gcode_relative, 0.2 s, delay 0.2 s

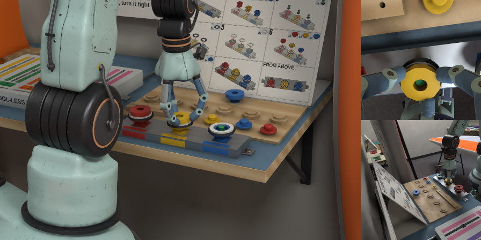R 306 105 912, 1 0 -100, -37 -93 0, 40, tips 0 -28 147, 23 15 146, -19 22 146. Camera -546 -739 1431, 65 64 -41, 69 -72 -4

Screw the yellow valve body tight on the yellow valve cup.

G91 G1 X0.0 Y0.0 Z1.9 A0.0 B-0.1 C14.2 S68.3
M100 (thumb) 0.0 -10.5 0.1
M100 (index) 11.8 5.1 0.2
M100 (middle) -10.7 1.6 1.1
